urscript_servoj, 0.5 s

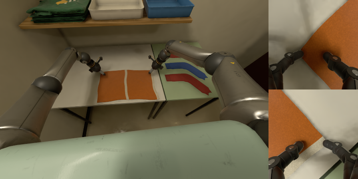R joints 75 32 -93 58 -56 0 158, 701 -233 775, 23 21 -95, 72 -69 2, 37, tips 0 -29 145, 23 100 131, 0 27 146, -23 103 129. L joints 61 21 -47 37 -68 -26 126, 728 222 775, 23 -24 -94, -75 -67 -2, 37, tips 0 28 145, 23 -99 132, 0 -26 146, -23 -103 129. Torso joints 722. Base. Head -6 59. Camera 124 -8 1433, 51 -6 -86, -11 -99 0
servoj([1.3047, 0.5570, -1.6203, 1.0104, -0.9801, 0.0022, 2.7641]) # right
rq_move(179) # right
set_thumb([0.000, -0.029, 0.145]) # right
set_index([0.023, 0.100, 0.131]) # right
set_middle([0.000, 0.027, 0.146]) # right
set_ring([-0.023, 0.103, 0.129]) # right
servoj([1.0660, 0.3668, -0.8151, 0.6510, -1.1906, -0.4619, 2.2032]) # left
rq_move(181) # left
set_thumb([0.000, 0.028, 0.145]) # left
set_index([0.023, -0.099, 0.132]) # left
set_middle([0.000, -0.026, 0.146]) # left
set_ring([-0.023, -0.103, 0.129]) # left
set_torso([0.722])
set_base([0.000, 0.000, 0.0000])
set_head([-0.1098, 1.0255])

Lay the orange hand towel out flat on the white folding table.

servoj([1.2949, 0.5434, -1.6224, 0.9872, -0.9702, 0.0054, 2.7552]) # right
set_index([0.023, 0.104, 0.128]) # right
set_middle([0.000, 0.027, 0.147]) # right
set_ring([-0.023, 0.102, 0.129]) # right
servoj([1.0689, 0.3502, -0.8222, 0.6140, -1.1690, -0.4534, 2.1790]) # left
rq_move(179) # left
set_thumb([0.000, 0.029, 0.145]) # left
set_index([0.023, -0.103, 0.128]) # left
set_middle([0.000, -0.027, 0.147]) # left
set_base([0.000, 0.000, 0.0004])
